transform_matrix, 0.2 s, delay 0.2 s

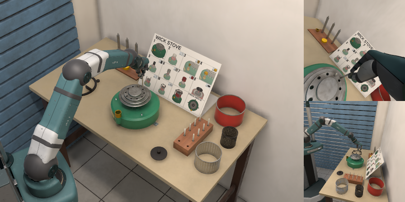R 663 357 233, 5 3 -100, 87 49 6, 0, tips 15 38 125, 16 55 125, 7 44 64. Base. Camera -6 -870 1427, 36 61 -70, 86 -51 0
matrix: -0.488 0.871 0.054 0.663 0.873 0.487 0.032 0.357 0.002 0.063 -0.998 0.233; gripper: 0.000; thumb: 0.015 0.038 0.125; index: 0.016 0.055 0.125; middle: 0.007 0.044 0.064
base: 0.000 0.000 0.000

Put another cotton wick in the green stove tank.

matrix: -0.487 0.871 0.055 0.660 0.873 0.486 0.033 0.352 0.001 0.064 -0.998 0.227; thumb: 0.016 0.045 0.122; index: 0.017 0.048 0.123
